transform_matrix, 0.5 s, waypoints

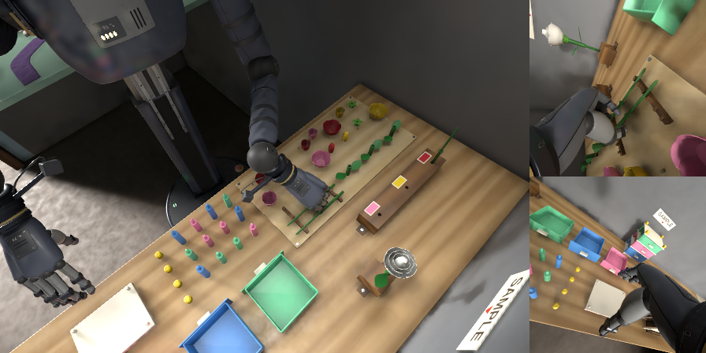R 430 -310 214, 0 0 -100, 100 0 0, 96, tips 15 -12 123, 21 106 124, 4 106 125, -13 107 122, -28 104 102. L 515 217 26, -7 47 -88, -99 -14 0, 11, tips 15 -28 125, 15 -66 125, 7 -44 74, -10 -40 66, -22 -39 59. Base. Camera 772 -32 742, -48 21 -85, 54 84 -10
right matrix: 0.000 1.000 0.000 0.430 1.000 0.000 0.000 -0.310 0.000 0.000 -1.000 0.214; gripper: 0.096; thumb: 0.015 -0.012 0.123; index: 0.021 0.106 0.124; middle: 0.004 0.106 0.125; ring: -0.013 0.107 0.122; little: -0.028 0.104 0.102
left matrix: 0.125 -0.990 -0.072 0.515 -0.868 -0.144 0.475 0.217 -0.480 0.003 -0.877 0.026; gripper: 0.011; thumb: 0.015 -0.028 0.125; index: 0.015 -0.066 0.125; middle: 0.007 -0.044 0.074; ring: -0.010 -0.040 0.066; little: -0.022 -0.039 0.059
base: 0.000 0.000 0.000

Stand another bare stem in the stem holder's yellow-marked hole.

left matrix: 0.128 -0.989 -0.068 0.515 -0.872 -0.145 0.468 0.217 -0.473 -0.001 -0.881 0.019; gripper: 0.005; thumb: 0.015 -0.033 0.125; index: 0.015 -0.062 0.125; middle: 0.006 -0.044 0.074; ring: -0.010 -0.041 0.065; little: -0.021 -0.039 0.059
